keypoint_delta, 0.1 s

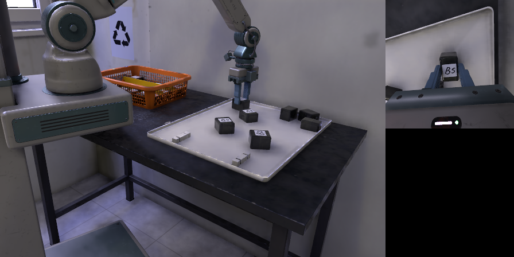R 188 331 1089, 0 100 0, 75 0 66, 36. Base. Camera 379, 1 38 92, 100 -3 0

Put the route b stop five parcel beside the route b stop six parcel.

R495444503506500499494500499 B500500500
